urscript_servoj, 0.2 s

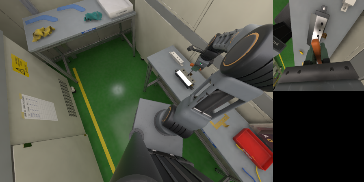R joints 18 14 114 0 52 -87, 435 -125 159, 0 0 -100, 93 -36 0, 15. Torso joints 516. Base. Camera -6 179 667, 35 8 -93, 22 -98 0
servoj([0.3203, 0.2366, 1.9953, -0.0028, 0.9143, -1.5208])
rq_move(214)
set_torso([0.516])
set_base([0.000, 0.000, 0.0000])

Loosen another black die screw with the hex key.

servoj([0.2823, 0.2626, 1.9576, -0.0010, 0.9281, -1.0591])
rq_move(255)
